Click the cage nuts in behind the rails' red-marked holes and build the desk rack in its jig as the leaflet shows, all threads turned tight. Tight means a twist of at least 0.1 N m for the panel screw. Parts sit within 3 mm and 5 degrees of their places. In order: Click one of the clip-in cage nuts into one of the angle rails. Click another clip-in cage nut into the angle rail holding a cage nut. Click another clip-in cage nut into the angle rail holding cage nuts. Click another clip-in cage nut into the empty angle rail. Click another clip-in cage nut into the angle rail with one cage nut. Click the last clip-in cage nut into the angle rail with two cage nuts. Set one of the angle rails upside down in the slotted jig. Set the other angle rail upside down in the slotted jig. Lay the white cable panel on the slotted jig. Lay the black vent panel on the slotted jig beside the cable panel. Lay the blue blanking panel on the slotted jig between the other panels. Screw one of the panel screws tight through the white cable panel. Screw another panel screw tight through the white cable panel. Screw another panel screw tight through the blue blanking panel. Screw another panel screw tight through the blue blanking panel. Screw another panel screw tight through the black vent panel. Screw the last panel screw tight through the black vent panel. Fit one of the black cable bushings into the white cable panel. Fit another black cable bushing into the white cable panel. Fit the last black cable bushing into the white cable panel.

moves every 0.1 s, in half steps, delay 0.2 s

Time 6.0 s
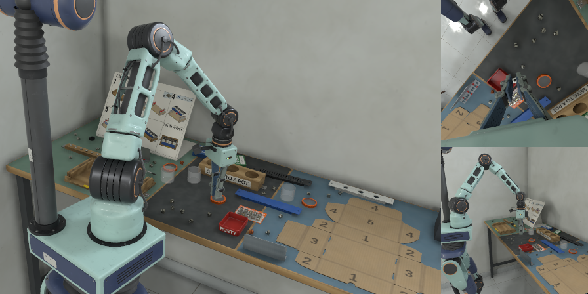C527 R516710579500600501443499582011e464579544

R499500502
hold
R500500500 B501502501
B504506503
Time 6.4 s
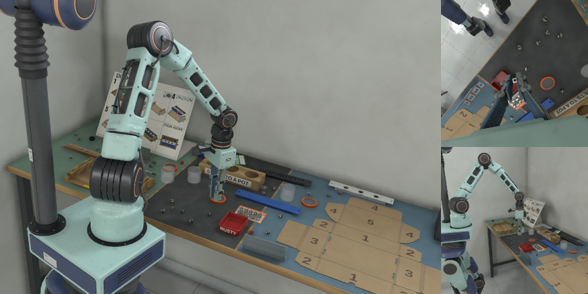C527 R516710577499600500444500583011e463579544

B508511505
B511516507
B513520509
B515524511
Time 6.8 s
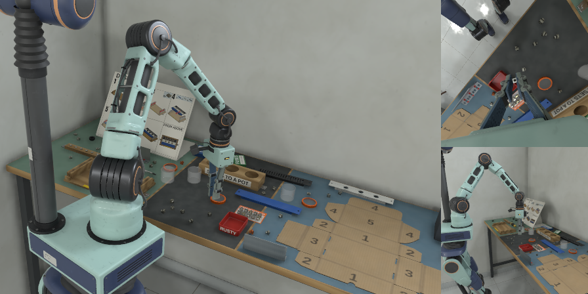C527 R514710580499600500443500582011e462579546

B517528513
B520531514
B522533515
B523535516
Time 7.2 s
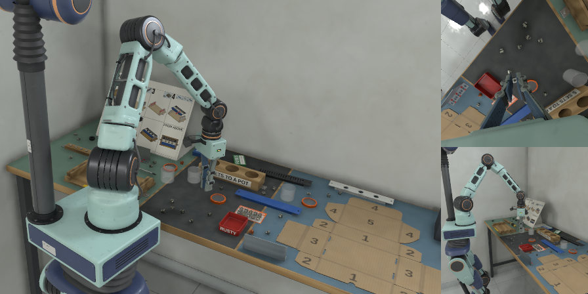C527 R506710593499600500440500580011e456579558

B523537517
B524538517
B524539518
B524538517
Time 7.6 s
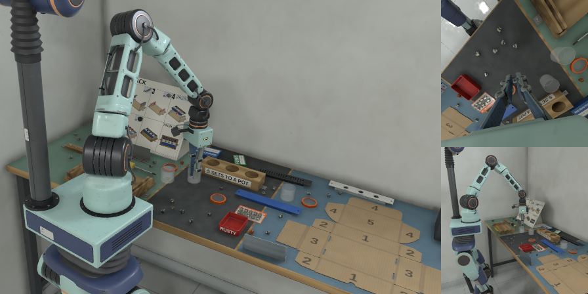C527 R494710613500600500437500577011e445579575

B524537517
B523536516
B522534515
B520532515
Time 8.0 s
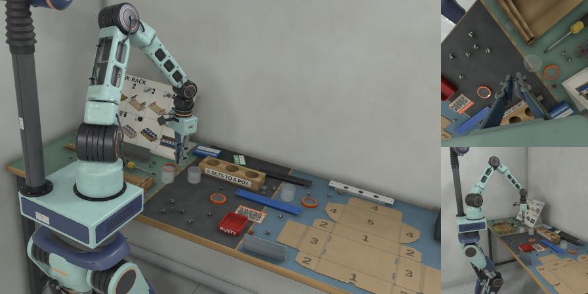C527 R480710633500600500433500574011e433579593

B519529514
B516525512
B514522510
B511517508
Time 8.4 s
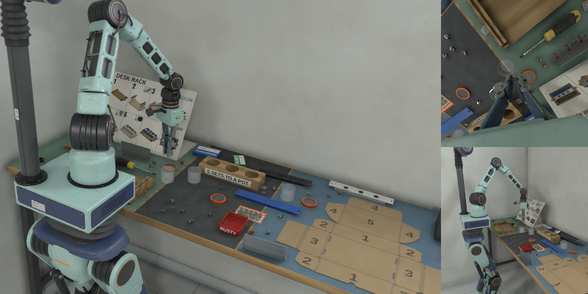C527 R467710650500600500429500571011e422579607

B509513506
B506509504
hold
hold
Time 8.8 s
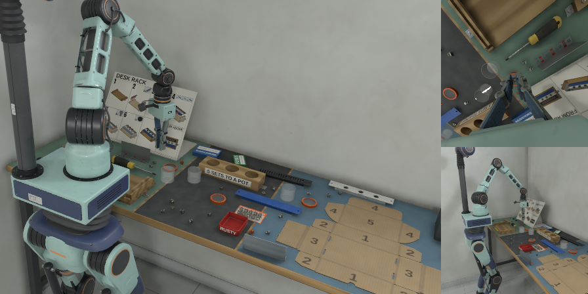C527 R459710659500600500428500569011e415579615

hold
hold
hold
R477502514500488500500
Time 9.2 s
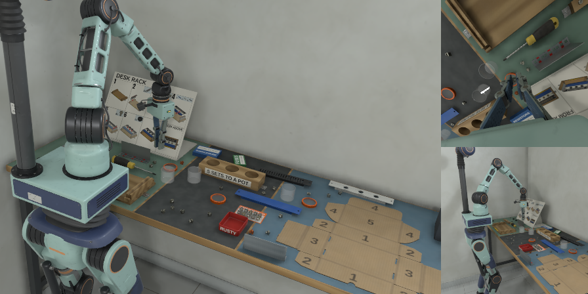C527 R458710660500600500427500569011e415579616

R451504529500474500500
R430510542500464500500
R421520545500458500500
R434536538500466500500
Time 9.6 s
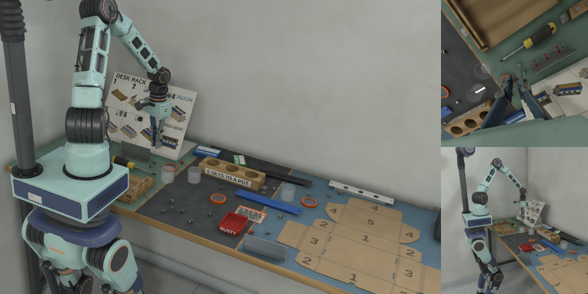C527 R453711663500600500421500562011e413579616

R454550526500476500500
R477558514502488501500
R491560507502494501500
R497558501
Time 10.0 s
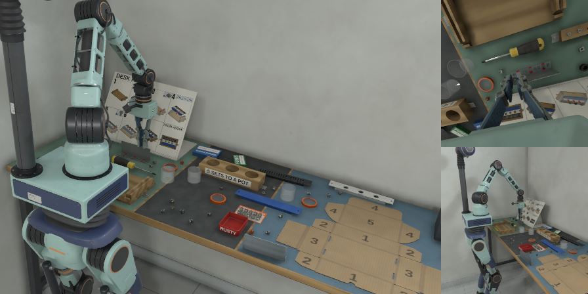C527 R439718671500600499408501540011e408583621

R500548500
R500528500
hold
R500500500
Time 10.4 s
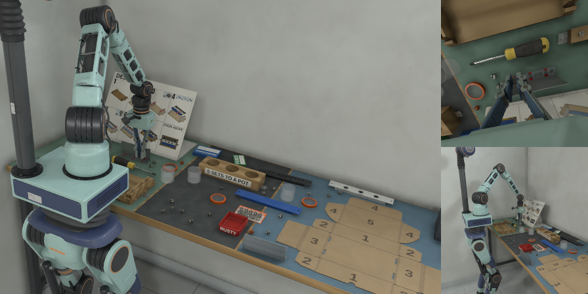C527 R438731672500600499407500538011e411590629

hold
hold
R500500500
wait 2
R505510509
R509518515502500501500e502520516
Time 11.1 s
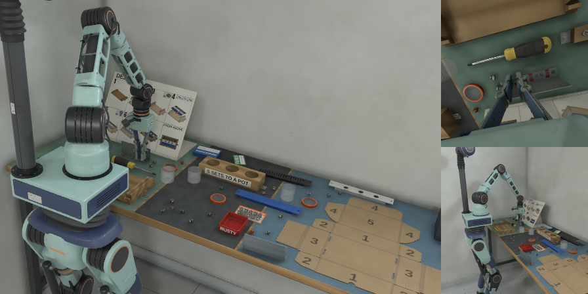C527 R438732672500600499407500538011e411590629

R508520512e502518516
R504516506e504510510
Re503504503
hold
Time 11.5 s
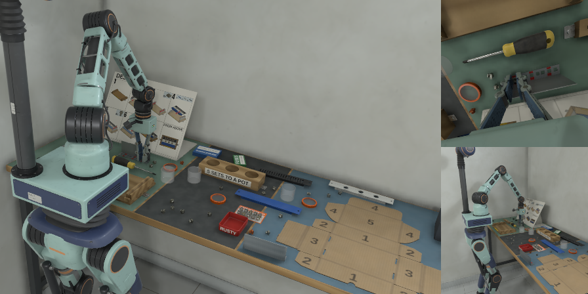C527 R439735674499600500407499538011e411593631

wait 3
R500502500
hold
R500502500500498500510
R500502500500498500506
hold
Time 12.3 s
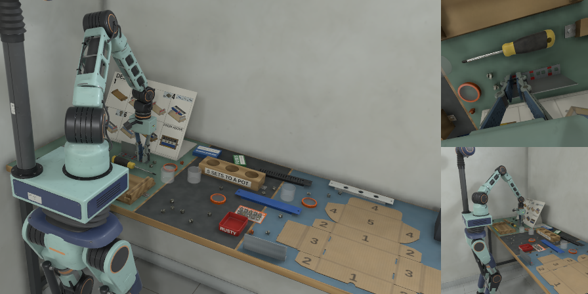C527 R440735674500600500407499538011e411594632

hold
R503502499
R502494501500502500500
R500486500
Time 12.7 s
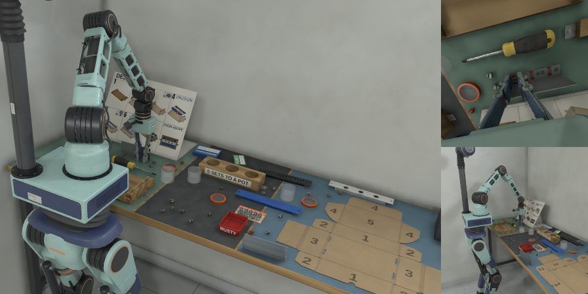C527 R440735674499600500407499537017e412594631

R500486500
hold
hold
R500500500500500500483
